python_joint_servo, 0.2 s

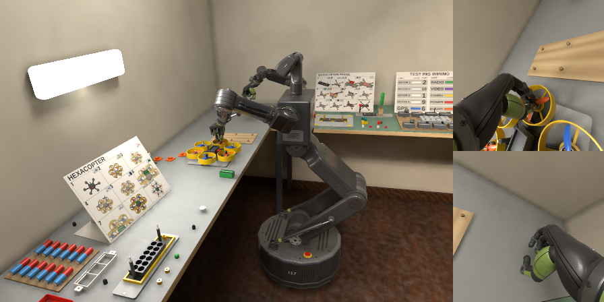R joints 92 86 -64 124 75 -92 54, 399 -394 1009, 1 0 -100, 94 -34 1, 11, tips 17 29 106, 18 65 108, 6 44 74, -10 40 66, -21 39 59. L joints 123 30 -129 116 -111 29 -122, 464 38 887, 4 -4 -100, -74 67 -6, 4, tips 16 -37 124, 24 -57 126, 6 -55 125, -10 -43 56, -22 -42 51. Torso joints 317. Base. Camera -224 1731 1590, 33 -86 -39, -94 -33 -8
right.servo_j([1.611, 1.503, -1.120, 2.167, 1.302, -1.606, 0.948])
right.gripper.move(0.011)
right.move_thumb(0.017, 0.029, 0.106)
right.move_index(0.018, 0.065, 0.108)
right.move_middle(0.006, 0.044, 0.074)
right.move_ring(-0.010, 0.040, 0.066)
right.move_little(-0.021, 0.039, 0.059)
left.servo_j([2.138, 0.529, -2.258, 2.021, -1.931, 0.510, -2.136])
left.gripper.move(0.004)
left.move_thumb(0.016, -0.037, 0.124)
left.move_index(0.024, -0.057, 0.126)
left.move_middle(0.006, -0.055, 0.125)
left.move_ring(-0.010, -0.043, 0.056)
left.move_little(-0.022, -0.042, 0.051)
torso.move(0.317)
base.move(0.000, 0.000, 0.000)

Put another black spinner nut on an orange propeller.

right.servo_j([1.611, 1.501, -1.119, 2.168, 1.302, -1.608, 0.950])
right.gripper.move(0.010)
right.move_index(0.017, 0.065, 0.108)
right.move_middle(0.006, 0.044, 0.073)
left.servo_j([2.141, 0.532, -2.258, 2.019, -1.925, 0.511, -2.136])
left.gripper.move(0.000)
left.move_thumb(0.015, -0.044, 0.122)
left.move_index(0.023, -0.049, 0.123)
left.move_middle(0.006, -0.051, 0.123)
left.move_ring(-0.010, -0.044, 0.055)
